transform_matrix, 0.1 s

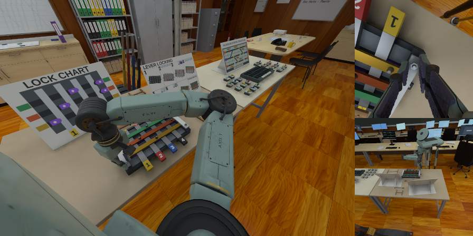R 338 322 70, 0 0 -100, -100 -5 0, 19. Base. Camera 230 37 513, 65 32 -68, 44 -90 0
matrix: 0.046 -0.999 0.000 0.338 -0.999 -0.046 -0.001 0.322 0.001 0.000 -1.000 0.070; gripper: 0.019
base: 0.000 0.000 0.000

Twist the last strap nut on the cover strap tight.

matrix: 0.061 -0.998 -0.001 0.338 -0.998 -0.061 -0.001 0.322 0.001 0.001 -1.000 0.069; gripper: 0.000
